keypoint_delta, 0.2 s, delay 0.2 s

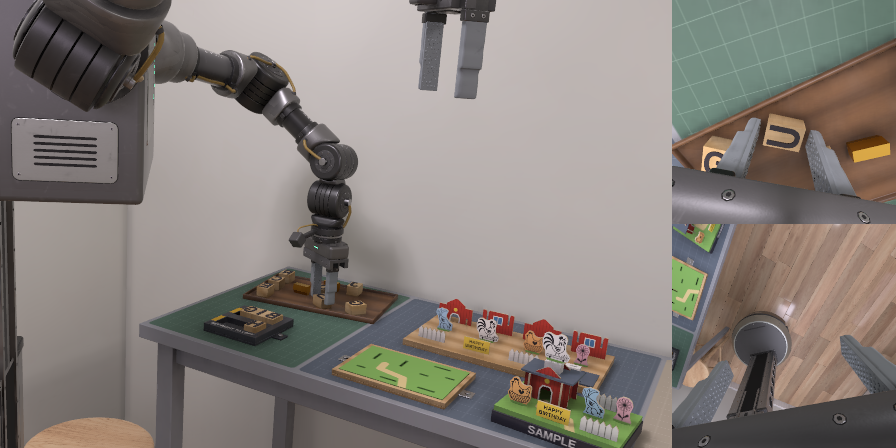R 119 29 821, 0 100 0, 19 0 -98, 110. L 10 516 1548, 0 100 0, -52 0 86, 48. Base. Camera 548, 2 23 97, 100 -7 0

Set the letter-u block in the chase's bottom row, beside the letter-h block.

R500500500 L500500500512500481489500520 B500500500
